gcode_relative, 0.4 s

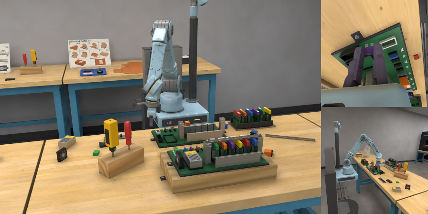R 441 -210 80, -3 -7 -100, -97 25 1, 18. Base. Camera 1901 -507 686, -92 22 -33, 24 97 -2

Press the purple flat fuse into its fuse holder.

G91 G1 X-15.9 Y56.0 Z-4.5 A23.2 B-5.4 C7.0 S0.0
